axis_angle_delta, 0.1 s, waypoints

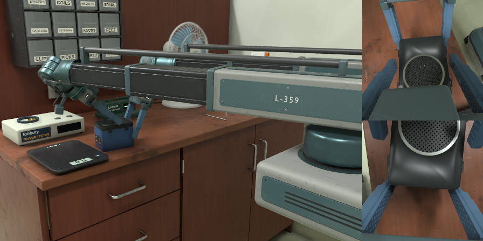R 754 158 842, 7 37 -93, 98 -19 0, 78. L 764 214 898, -13 -71 -69, -98 18 0, 80. Camera -201 817 1198, 70 -66 -27, -68 -73 0

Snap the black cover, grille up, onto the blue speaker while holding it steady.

right position: 0.0 0.0 0.0; rotation: 0.72 0.68 -0.15 0.1; gripper: 6.9
left position: -0.1 0.1 0.8; rotation: -1.00 0.09 -0.01 2.9
